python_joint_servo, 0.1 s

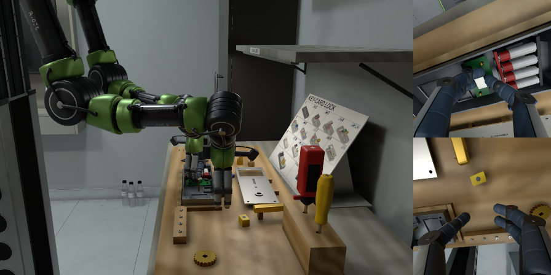R joints 16 11 83 40 -101 82, 518 -272 92, 0 1 -100, -5 -100 -1, 39, tips 0 -29 146, 12 27 147, -12 27 147. L joints -40 13 72 -38 -94 -75, 463 -18 43, 0 -3 -100, 44 90 -2, 4, tips 0 12 144, 12 -4 145, -12 -15 147. Torso joints 802. Base. Camera 439 -1056 465, 5 96 -27, 100 -5 0
right.servo_j([0.279, 0.185, 1.446, 0.705, -1.767, 1.433])
right.gripper.move(0.039)
right.move_thumb(0.000, -0.029, 0.146)
right.move_index(0.012, 0.027, 0.147)
right.move_middle(-0.012, 0.027, 0.147)
left.servo_j([-0.702, 0.220, 1.262, -0.656, -1.639, -1.314])
left.gripper.move(0.004)
left.move_thumb(0.000, 0.012, 0.144)
left.move_index(0.012, -0.004, 0.145)
left.move_middle(-0.012, -0.015, 0.147)
torso.move(0.802)
base.move(0.000, 0.000, 0.000)

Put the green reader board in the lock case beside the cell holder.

right.move_index(0.012, 0.026, 0.147)
left.servo_j([-0.702, 0.221, 1.258, -0.657, -1.637, -1.313])
left.gripper.move(0.009)
left.move_thumb(0.000, 0.015, 0.144)
left.move_index(0.012, -0.008, 0.145)
left.move_middle(-0.012, -0.018, 0.147)
